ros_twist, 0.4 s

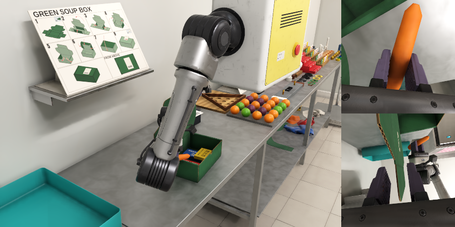R 381 -173 264, -13 75 -64, -99 -17 0, 30. L 248 134 125, 0 0 -100, -89 45 0, 27. Base. Camera -441 942 763, 60 -70 -39, -76 -65 0

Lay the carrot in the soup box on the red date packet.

right_twist: {linear: {x: 0.000, y: 0.000, z: 0.000}, angular: {x: 0.00, y: 0.00, z: 0.00}}
right_gripper: {position: 0.030}
left_twist: {linear: {x: 0.042, y: -0.231, z: 0.004}, angular: {x: 0.00, y: 0.00, z: 0.88}}
left_gripper: {position: 0.023}
cmd_vel: {linear: {x: 0.000, y: 0.000}, angular: {z: 0.000}}
